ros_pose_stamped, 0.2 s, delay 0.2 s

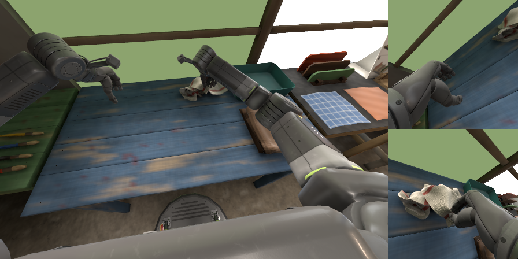R 662 -151 889, 0 0 -100, 88 -48 1, 0, tips 15 44 122, 17 59 125, 4 56 124, -12 53 121, -28 55 109. L 542 231 982, 0 0 -100, -100 1 0, 57, tips 15 -11 124, 21 -83 125, 4 -83 125, -13 -83 122, -28 -85 109. Base. Head -8 52. Camera 102 -9 1335, 55 -9 -83, -14 -99 1
right_pose: {position: {x: 0.6616, y: -0.1508, z: 0.8889}, orientation: {x: 0.861, y: 0.508, z: 0.001, w: 0.003}}
right_gripper: {position: 0.0000}
right_thumb: {thumb_x: 0.0148, thumb_y: 0.0443, thumb_z: 0.1216}
right_index: {index_x: 0.0170, index_y: 0.0590, index_z: 0.1251}
right_middle: {middle_x: 0.0044, middle_y: 0.0565, middle_z: 0.1241}
right_ring: {ring_x: -0.0124, ring_y: 0.0526, ring_z: 0.1215}
right_little: {little_x: -0.0279, little_y: 0.0546, little_z: 0.1092}
left_pose: {position: {x: 0.5424, y: 0.2312, z: 0.9820}, orientation: {x: -0.705, y: 0.709, z: -0.001, w: 0.000}}
left_gripper: {position: 0.0572}
left_thumb: {thumb_x: 0.0146, thumb_y: -0.0106, thumb_z: 0.1244}
left_index: {index_x: 0.0209, index_y: -0.0828, index_z: 0.1253}
left_middle: {middle_x: 0.0038, middle_y: -0.0827, middle_z: 0.1255}
left_ring: {ring_x: -0.0125, ring_y: -0.0834, ring_z: 0.1217}
left_little: {little_x: -0.0279, little_y: -0.0854, little_z: 0.1093}
base: {forward: 0.0000, left: 0.0000, turn_left: 0.000}
head: {pan: -0.139, tilt: 0.908}

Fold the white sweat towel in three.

right_pose: {position: {x: 0.6302, y: -0.1366, z: 0.9297}, orientation: {x: 0.809, y: 0.588, z: -0.001, w: 0.001}}
right_thumb: {thumb_x: 0.0203, thumb_y: 0.0761, thumb_z: 0.1026}
right_index: {index_x: 0.0200, index_y: 0.0358, index_z: 0.1150}
right_middle: {middle_x: 0.0049, middle_y: 0.0475, middle_z: 0.1199}
right_ring: {ring_x: -0.0125, ring_y: 0.0526, ring_z: 0.1215}
left_pose: {position: {x: 0.5424, y: 0.2312, z: 0.9820}, orientation: {x: -0.705, y: 0.709, z: 0.000, w: 0.001}}
left_gripper: {position: 0.0571}
left_thumb: {thumb_x: 0.0147, thumb_y: -0.0104, thumb_z: 0.1243}
left_middle: {middle_x: 0.0038, middle_y: -0.0829, middle_z: 0.1255}
left_ring: {ring_x: -0.0125, ring_y: -0.0833, ring_z: 0.1217}
base: {forward: 0.0000, left: 0.0001, turn_left: 0.000}
head: {pan: -0.141, tilt: 0.908}
